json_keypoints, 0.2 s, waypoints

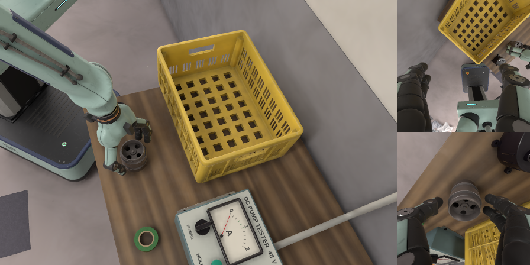R 630 -208 63, 24 0 -97, 0 100 0, 92, tips 0 -58 176, 15 56 178, -15 56 178. L 635 171 424, 0 0 -100, 0 -100 0, 152, tips 0 92 177, 15 -91 178, -15 -91 178. Camera 870 -477 847, -11 46 -88, 91 41 10
{"right": {"points": [600.6, -207.6, 179.5, 630.1, -264.2, 63.5, 629.9, -152.1, 62.9], "thumb": [0.0, -58.1, 176.3], "index": [15.2, 56.5, 178.0], "middle": [-15.2, 56.5, 177.8]}, "left": {"points": [635.0, 170.8, 543.5, 635.0, 84.7, 423.5, 635.0, 257.0, 423.6], "thumb": [0.0, 92.1, 176.6], "index": [15.2, -90.6, 178.0], "middle": [-15.2, -90.6, 178.0]}}

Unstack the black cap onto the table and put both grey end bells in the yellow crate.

{"right": {"points": [600.5, -207.6, 179.6, 630.0, -259.8, 63.5, 629.8, -156.5, 63.0], "thumb": [0.0, -52.1, 176.3], "index": [15.2, 51.5, 178.0], "middle": [-15.2, 50.5, 177.8]}, "left": {"points": [634.8, 170.8, 543.7, 634.8, 84.7, 423.7, 634.9, 257.0, 423.7]}}
